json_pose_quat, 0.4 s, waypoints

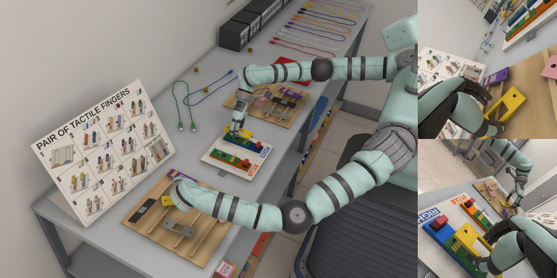R 553 138 921, -1 0 -100, -1 100 0, 29, tips 12 19 104, 17 60 105, 4 61 105. L 593 485 888, 22 -4 -98, -66 73 -18, 41, tips 13 -13 105, 18 -66 105, 4 -66 105. Base. Camera 137 1113 1847, 36 -64 -68, -87 -49 1
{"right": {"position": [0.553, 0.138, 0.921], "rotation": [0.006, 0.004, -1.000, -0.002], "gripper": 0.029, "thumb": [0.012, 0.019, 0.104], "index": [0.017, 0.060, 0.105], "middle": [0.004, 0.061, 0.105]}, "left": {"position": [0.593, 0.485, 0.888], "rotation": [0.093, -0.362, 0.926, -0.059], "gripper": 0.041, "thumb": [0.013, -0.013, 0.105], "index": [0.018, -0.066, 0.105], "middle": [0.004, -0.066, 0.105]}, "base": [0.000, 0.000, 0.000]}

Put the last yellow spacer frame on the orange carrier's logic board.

{"right": {"position": [0.552, 0.137, 0.919], "gripper": 0.015, "thumb": [0.014, 0.035, 0.100], "index": [0.017, 0.050, 0.104], "middle": [0.003, 0.056, 0.104]}, "left": {"position": [0.592, 0.485, 0.875], "rotation": [0.096, -0.364, 0.925, -0.057]}}
